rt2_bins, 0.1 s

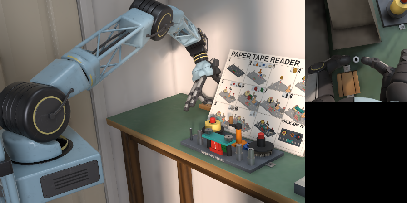R 834 315 52, -2 -53 -85, -100 6 -1, 27, tips 0 -27 158, 30 124 157, 0 24 160, -30 124 157. Base. Camera -125 -1006 621, 43 85 -32, 87 -48 -9

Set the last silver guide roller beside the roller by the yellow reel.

0 128 128 123 128 128 128 209 128 128 128 128 128 128 128 128 128 128 128 128 128 128 128
